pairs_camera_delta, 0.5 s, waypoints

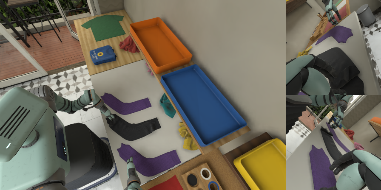R -68 407 762, -4 32 95, -14 -94 31, 40, tips 13 13 104, 17 66 106, 3 65 105. L -228 151 902, 5 54 84, -83 -44 33, 28, tips 13 -19 105, 18 -60 106, 4 -60 106. Base. Camera 1696, 1 -51 -86

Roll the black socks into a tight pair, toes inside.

R: position x=+0 y=-1 z=+0 grip=+1 thumb thumb_x=+0 thumb_y=+0 thumb_z=+0 index index_x=+0 index_y=+0 index_z=+0 middle middle_x=+1 middle_y=+1 middle_z=+1 | L: position x=-3 y=+13 z=+45 rotation rx=+0.9 ry=-0.2 rz=+2.9 grip=-2 thumb thumb_x=+0 thumb_y=-1 thumb_z=+0 index index_x=+0 index_y=+1 index_z=+0 middle middle_x=+0 middle_y=+1 middle_z=+0 | base forward=+0 left=+0 turn_left=+0.0
